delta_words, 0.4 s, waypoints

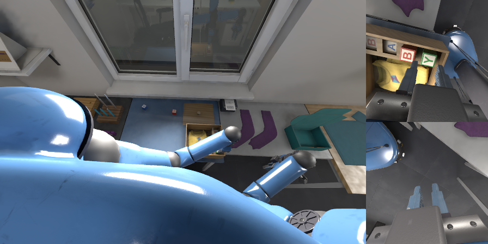R 509 753 110, 0 100 0, 75 0 66, 22. L 232 752 225, 0 100 0, 0 0 -100, 38. Base. Camera 874, 0 88 48, 100 0 0

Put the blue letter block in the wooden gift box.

R right 0 L left 58 down 1 away 40 ccw 10 open 3 B500500500
